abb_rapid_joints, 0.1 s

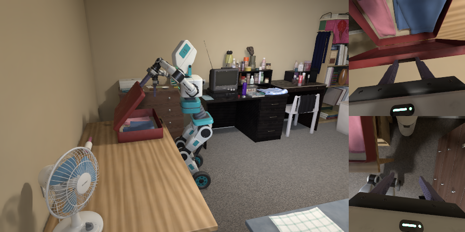R joints 102 61 -82 118 -79 102 -123, 397 -266 191, 7 0 -100, 2 -100 0, 88. L joints 140 47 -98 111 91 -90 -110, 501 220 405, 68 10 -72, -15 99 0, 60. Torso joints 260. Base. Camera 361 2125 783, -7 -94 -34, -100 8 -2
T_ROB_R: MoveAbsJ [102.4,61.4,-81.7,117.8,-78.8,101.9,-123.2], vmax, fine, tool0;
T_ROB_R: g_MoveTo 87.9;
T_ROB_L: MoveAbsJ [140.3,46.6,-98.4,110.8,90.6,-90.4,-109.8], vmax, fine, tool0;
T_ROB_L: g_MoveTo 59.9;
Set_torso [260.0];
Set_base [0.0,0.0,0.0];

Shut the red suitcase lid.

T_ROB_R: MoveAbsJ [102.4,61.6,-81.7,118.1,-78.8,101.9,-123.1], vmax, fine, tool0;
T_ROB_L: MoveAbsJ [140.8,47.7,-97.8,115.0,90.5,-91.0,-106.8], vmax, fine, tool0;
T_ROB_L: g_MoveTo 53.7;
Set_base [-0.1,0.0,0.0];
